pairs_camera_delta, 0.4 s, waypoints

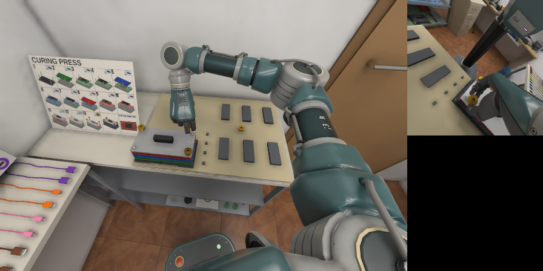R -49 -39 566, -1 48 88, 12 87 -48, 19, tips 15 29 124, 24 63 126, 6 63 125, -10 43 56, -22 42 51. Base. Head -17 53. Camera 571, 0 -59 -80

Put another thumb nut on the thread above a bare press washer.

position x=-5 y=+14 z=+1 rotation rx=-0.1 ry=-3.2 rz=-5.1 grip=-15 thumb thumb_x=+1 thumb_y=+15 thumb_z=-4 index index_x=-2 index_y=-9 index_z=-3 middle middle_x=+0 middle_y=-7 middle_z=-3 ring ring_x=+0 ring_y=+0 ring_z=+0 little little_x=+1 little_y=-1 little_z=+0 | base forward=+0 left=+0 turn_left=+0.0 | head pan=+0.1 tilt=+0.0
